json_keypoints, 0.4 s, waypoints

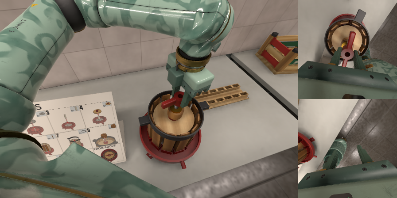R 367 -329 1105, 0 0 -100, -1 -100 0, 60. L 370 54 1132, 0 0 -100, -61 -79 0, 35. Base. Head 25 52. Camera 113 32 1434, 56 26 -79, 43 -90 0
{"right": {"points": [367.6, -329.3, 1224.6, 367.8, -289.2, 1104.7, 367.2, -369.0, 1104.6]}, "left": {"points": [369.4, 53.7, 1251.6, 352.8, 32.0, 1131.5, 386.5, 76.0, 1131.7]}, "base": [0.0, 0.0, 0.000], "head": [0.444, 0.906]}

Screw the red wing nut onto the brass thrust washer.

{"right": {"points": [367.9, -326.8, 1224.3, 368.5, -288.3, 1103.8, 367.2, -368.0, 1104.7]}, "left": {"points": [370.0, 55.0, 1249.6, 355.0, 37.8, 1129.7, 382.6, 73.8, 1129.6]}, "base": [0.0, 0.2, -0.001], "head": [0.441, 0.906]}
